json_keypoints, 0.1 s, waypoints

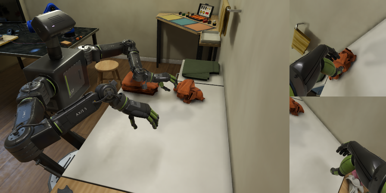R 523 -204 197, 15 6 -99, 93 34 17, 60, tips 15 9 124, 21 84 125, 4 84 125, -12 85 122, -28 87 110. L 570 273 89, 52 27 -81, -81 -15 -57, 30, tips 15 -27 124, 21 -70 125, 4 -74 125, -12 -72 122, -28 -74 110. Base. Camera 697 -836 776, -22 80 -56, 97 25 -2
{"right": {"points": [504.1, -211.6, 315.7, 485.7, -217.9, 190.7, 559.7, -190.8, 204.0], "thumb": [14.6, 9.2, 124.3], "index": [21.3, 84.1, 125.4], "middle": [3.8, 84.3, 125.3], "ring": [-12.4, 84.7, 121.7], "little": [-27.7, 86.9, 109.5]}, "left": {"points": [507.3, 240.2, 185.8, 549.9, 269.1, 74.6, 590.5, 276.4, 103.4], "thumb": [15.4, -27.0, 123.6], "index": [20.8, -70.3, 124.8], "middle": [4.1, -74.4, 125.2], "ring": [-12.4, -72.1, 121.6], "little": [-27.9, -74.0, 109.6]}, "base": [0.0, 0.0, 0.000]}

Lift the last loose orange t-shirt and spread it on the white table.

{"right": {"points": [504.9, -212.0, 315.7, 485.6, -218.7, 190.8, 560.0, -190.8, 203.7], "thumb": [14.4, 8.6, 124.7], "index": [21.3, 84.6, 125.8], "middle": [3.8, 85.2, 124.6], "ring": [-12.8, 85.3, 121.4], "little": [-27.7, 87.0, 109.5]}, "left": {"points": [506.8, 239.3, 169.9, 556.9, 274.4, 63.5, 595.2, 280.8, 95.6], "thumb": [15.4, -27.4, 123.0], "index": [20.9, -69.2, 124.5], "middle": [4.1, -72.0, 124.8], "ring": [-12.4, -71.2, 121.7], "little": [-27.8, -73.7, 109.6]}, "base": [0.3, -0.5, 0.000]}
